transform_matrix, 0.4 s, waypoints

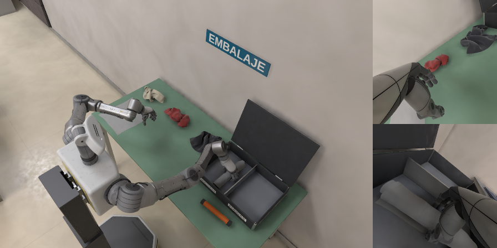R 771 -313 30, 0 0 -100, -2 -100 0, 60, tips 12 13 134, 25 89 135, 7 89 135, -11 89 131. L 592 301 184, -8 0 -100, -99 -8 8, 59, tips 12 -13 134, 25 -88 135, 7 -88 135, -12 -89 132. Base. Camera -128 -791 1603, 47 47 -75, 73 -69 2
right matrix: 1.000 -0.015 -0.004 0.771 -0.015 -1.000 0.003 -0.313 -0.004 -0.003 -1.000 0.030; gripper: 0.060; thumb: 0.012 0.013 0.134; index: 0.025 0.089 0.135; middle: 0.007 0.089 0.135; ring: -0.011 0.089 0.131
left matrix: 0.079 -0.993 -0.085 0.592 -0.997 -0.079 -0.003 0.301 -0.004 0.085 -0.996 0.184; gripper: 0.059; thumb: 0.012 -0.013 0.134; index: 0.025 -0.088 0.135; middle: 0.007 -0.088 0.135; ring: -0.012 -0.089 0.132
base: 0.000 0.000 0.000

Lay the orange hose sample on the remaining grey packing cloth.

right matrix: 1.000 -0.015 -0.004 0.766 -0.015 -1.000 0.003 -0.315 -0.004 -0.003 -1.000 0.110; gripper: 0.063; thumb: 0.012 0.012 0.134; middle: 0.006 0.090 0.135; ring: -0.011 0.090 0.131
left gripper: 0.060; thumb: 0.013 -0.013 0.134; index: 0.025 -0.089 0.135; middle: 0.007 -0.089 0.135
